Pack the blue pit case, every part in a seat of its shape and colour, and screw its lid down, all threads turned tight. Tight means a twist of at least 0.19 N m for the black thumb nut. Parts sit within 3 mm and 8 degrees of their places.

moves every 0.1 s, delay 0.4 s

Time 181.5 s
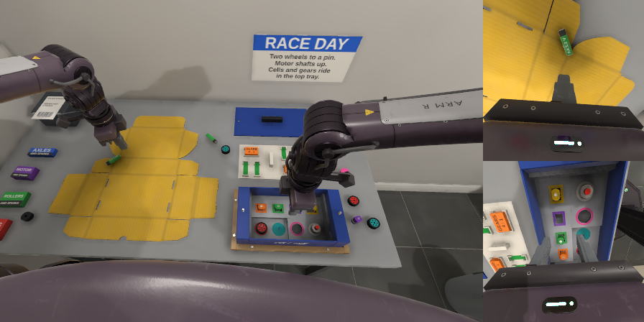C557 R533643309500600500497500400046e598541293 L405647359500600500471500596000e387546293 E507557

R512491497 L499499498500498500500
R526490495 L497499497500497500500
R540492494 L494500497500495500500
R548495493 L492501496500492500500
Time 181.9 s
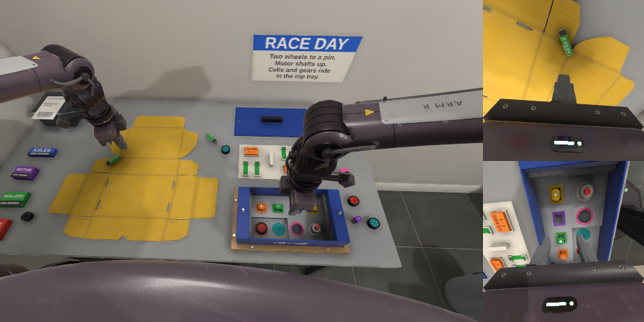C557 R534643309500600500497500400046e599541292 L405647359500600500471500596000e387546293 E507557

R552499492e534499461 L491501495500490501500
R552501491 L488501495500489501500
R552503492 L486501495501488500500
R552506492 L486502495501487500500
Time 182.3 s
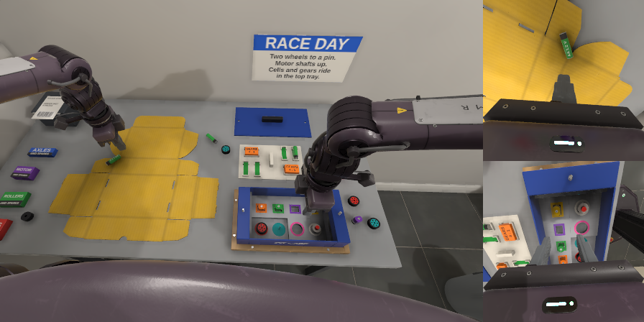C557 R547639307500600500497500400046e612539280 L403648358500600500465500594012e387547292 E507557

R552508492 L488502495500488500500
R550512492 L490501495500490500500
R547516493 L491501496500492500500
R536518494 L493500497500495500500
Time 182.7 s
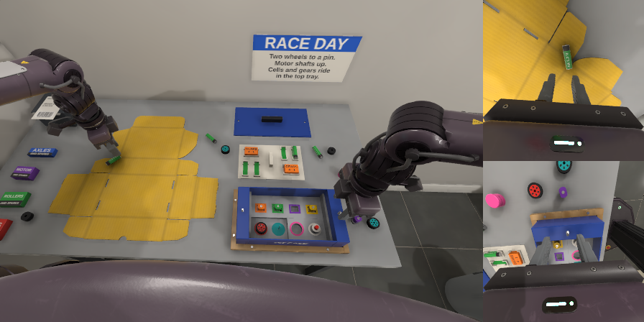C557 R570638303500600500498500400046e626541260 L397647353500600500448500585029e385547286 E507557

R523517496 L496500498500496500500
R512512498e501508497 L498500499
R504507499e501507500 L499500499500499500500
hold
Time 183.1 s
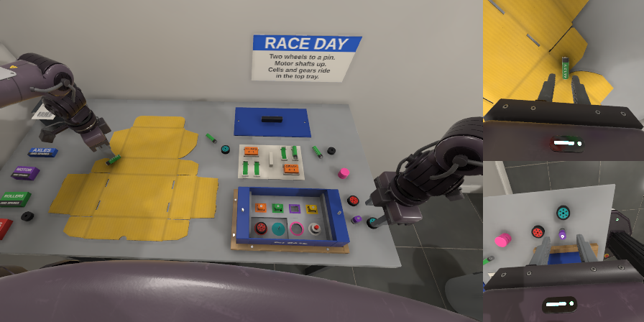C557 R593646300499600500498500400046e631546245 L393648352500600500436500577029e384547285 E507557

hold
hold
hold
L500499499
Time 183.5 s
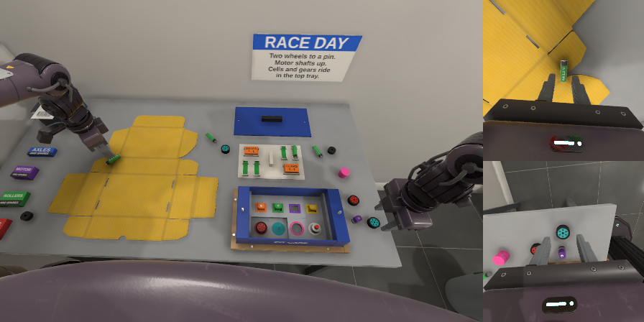C557 R596649300500600500498500400046e632548243 L392648352500600500434500575029e384547285 E507557

hold
L499499499
R499500499
hold
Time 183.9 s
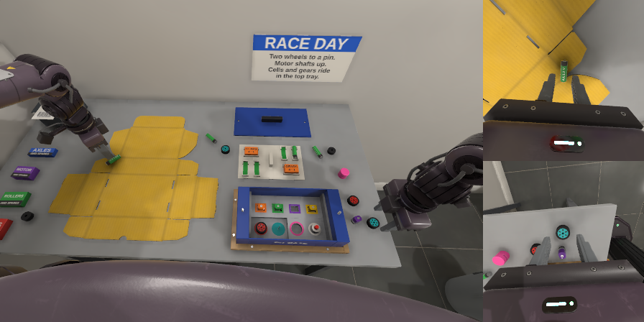C557 R596649300500600500498500400046e632549243 L392648352500600500434500575029e384548285 E507557

L500500499
hold
hold
hold
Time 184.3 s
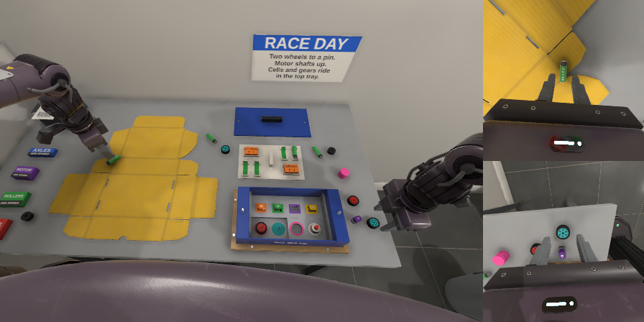C557 R595649300500600500498500400046e632549243 L392648352500600500434500575029e384548285 E507557

hold
hold
hold
hold
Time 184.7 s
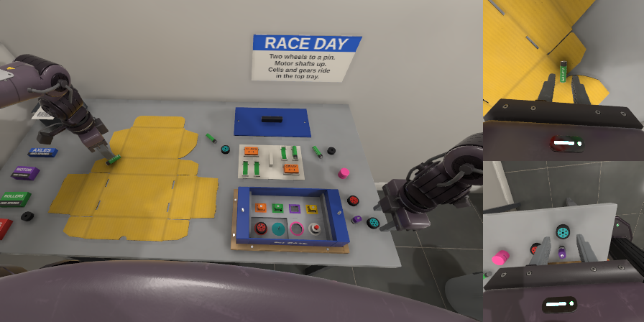C557 R595649300500600500498500400046e632549243 L392649352500600500434500575029e384548285 E507557

hold
hold
hold
hold
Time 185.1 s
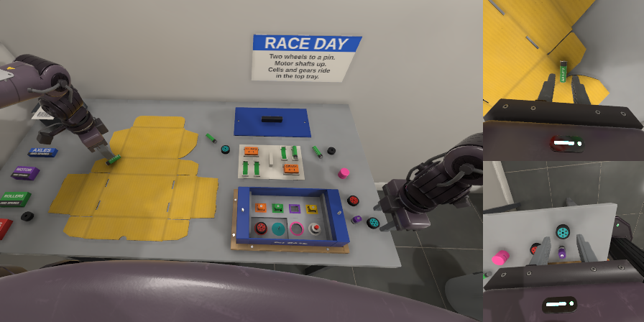C557 R595649300500600500498500400046e632549243 L392649352500600500434500575029e384548285 E507557

hold
hold
hold
hold
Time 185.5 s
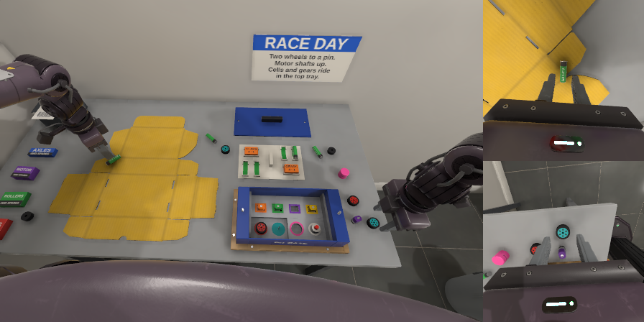C557 R595649300500600500498500400046e632549243 L392649352500600500434500575029e384548285 E507557

hold
hold
hold
hold
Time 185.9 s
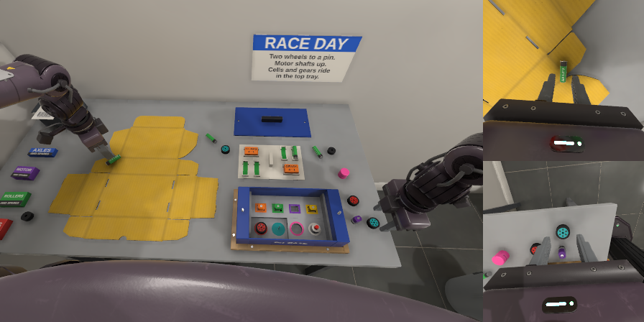C557 R595649300500600500498500400046e632549243 L392649352500600500434500575029e384548285 E507557

hold
hold
hold
hold
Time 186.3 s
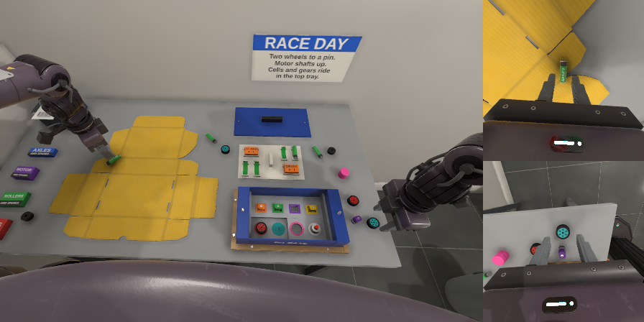C557 R595649300500600500498500400046e632549243 L392649352500600500434500575029e384548285 E507557

hold
hold
hold
hold
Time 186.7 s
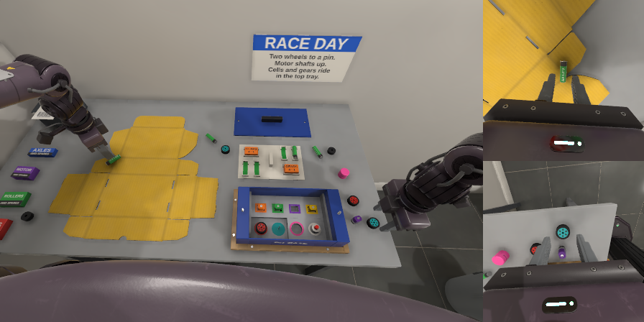C557 R595649300500600500498500400046e632549243 L392649352500600500434500575029e384548285 E507557

hold
hold
hold
hold
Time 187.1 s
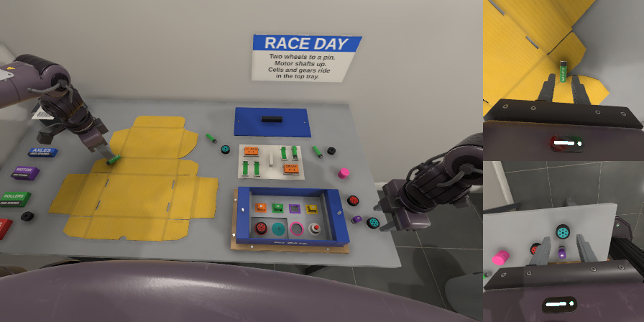C557 R595649300500600500498500400046e632549243 L392649352500600500434500575029e384548285 E507557

hold
hold
hold
hold
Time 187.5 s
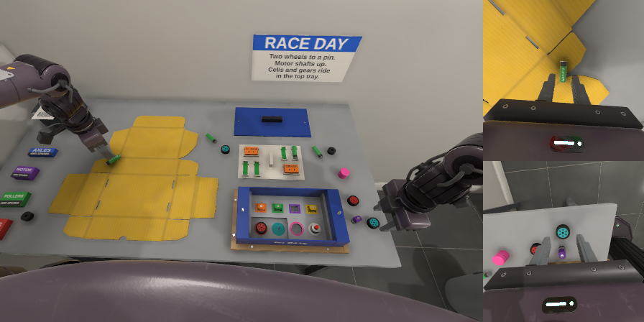C557 R595649300500600500498500400046e632549243 L392649352500600500434500575029e384548285 E507557

hold
hold
hold
hold
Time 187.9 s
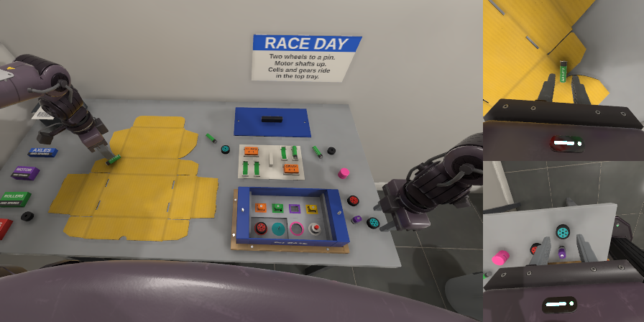C557 R595649300500600500498500400046e632549243 L392649352500600500434500575029e384548285 E507557

hold
hold
hold
hold
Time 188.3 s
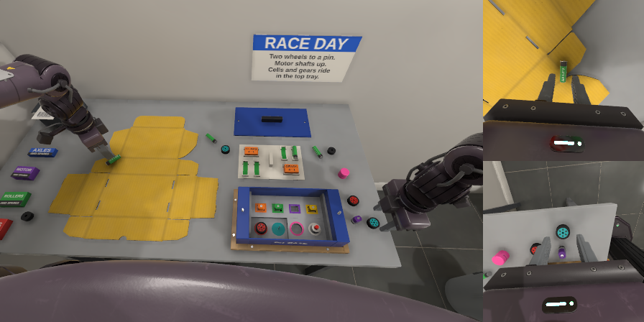C557 R595649300500600500498500400046e632549243 L392649352500600500434500575029e384548285 E507557

hold
hold
hold
hold
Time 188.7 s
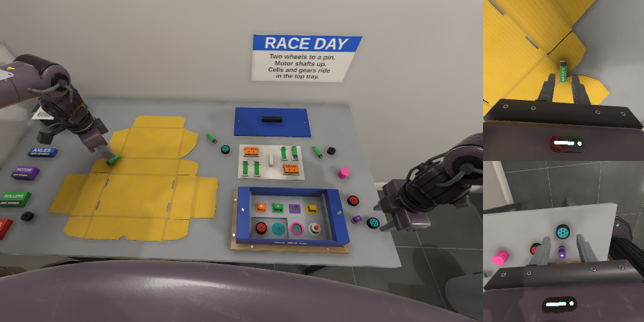C557 R595649300500600500498500400046e632549243 L392649352500600500434500575029e384548285 E507557

hold
hold
hold
hold
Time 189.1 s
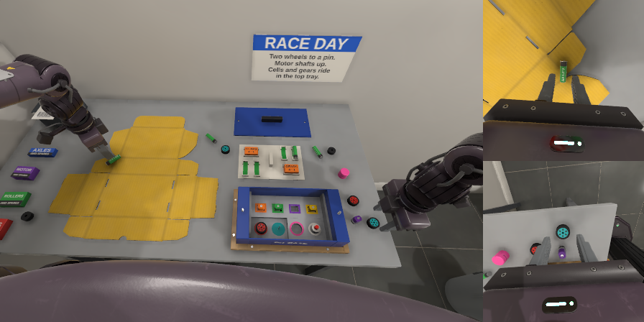C557 R595649300500600500498500400046e632549243 L392649352500600500434500575029e384548285 E507557

hold
hold
hold
hold
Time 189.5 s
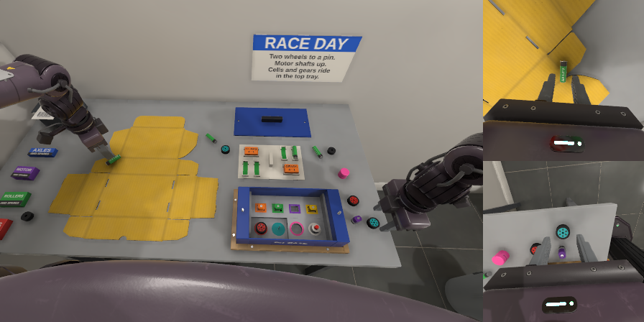C557 R595649300500600500498500400046e632549243 L392649352500600500434500575029e384548285 E507557

hold
hold
hold
hold
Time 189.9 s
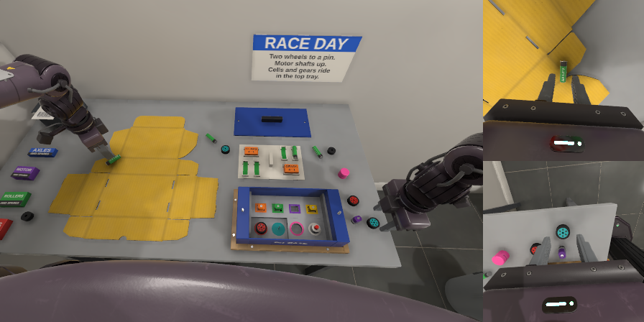C557 R595649300500600500498500400046e632549243 L392649352500600500434500575029e384548285 E507557

hold
hold
hold
hold
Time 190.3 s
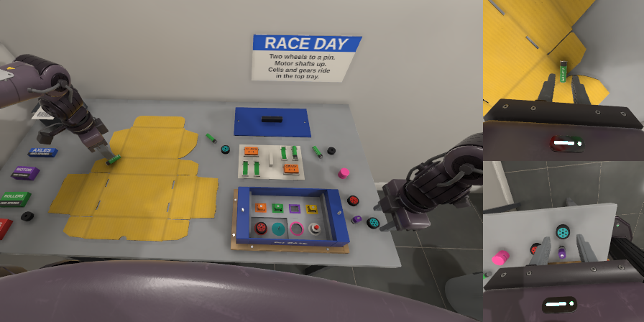C557 R595649300500600500498500400046e632549243 L392649352500600500434500575029e384548285 E507557

hold
hold
hold
hold
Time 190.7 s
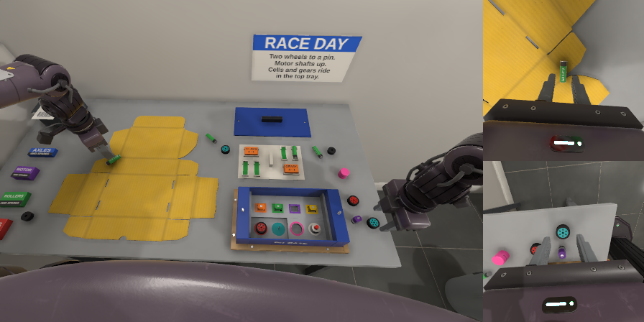C557 R595649300500600500498500400046e632549243 L392649352500600500434500575029e384548285 E507557

hold
hold
hold
hold
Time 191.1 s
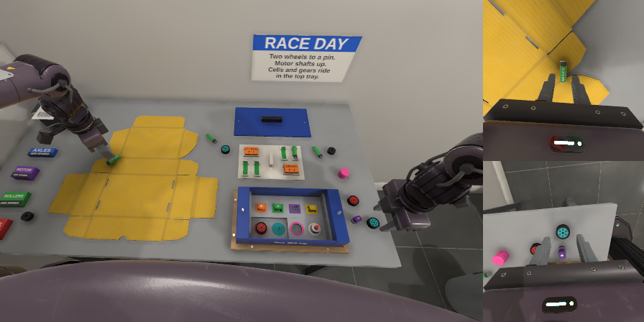C557 R595649300500600500498500400046e632549243 L392649352500600500434500575029e384548285 E507557

hold
hold
hold
hold
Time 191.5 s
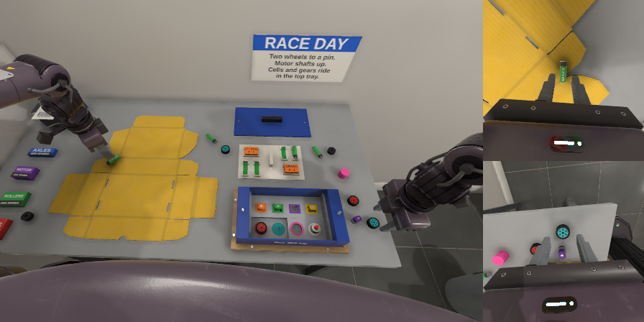C557 R595649300500600500498500400046e632549243 L392649352500600500434500575029e384548285 E507557

hold
hold
hold
hold
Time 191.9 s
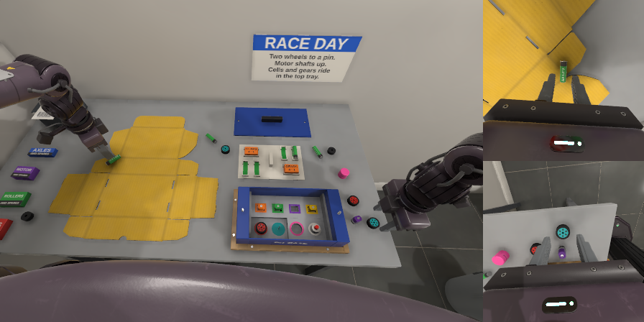C557 R595649300500600500498500400046e632549243 L392649352500600500434500575029e384548285 E507557

hold
hold
hold
hold
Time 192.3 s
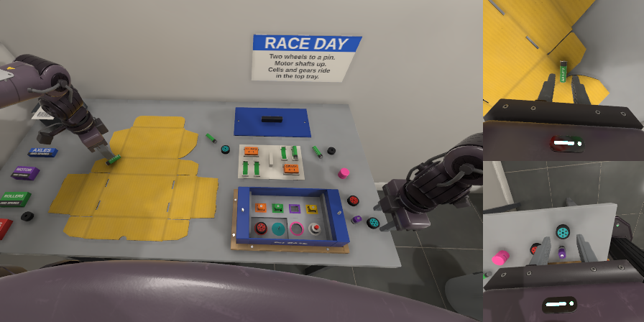C557 R595649300500600500498500400046e632549243 L392649352500600500434500575029e384548285 E507557

hold
hold
hold
hold
